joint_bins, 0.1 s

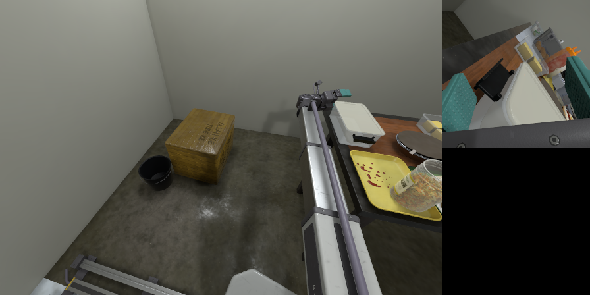R joints -13 224 238 89 70 26, 989 44 89, 55 -84 2, -37 -22 90, 94. Torso joints 395. Base. Head 28 44. Camera 27 209 500, 63 34 -69, 47 -88 0

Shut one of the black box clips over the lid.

128 129 128 123 128 130 254 128 128 128 128 128 128
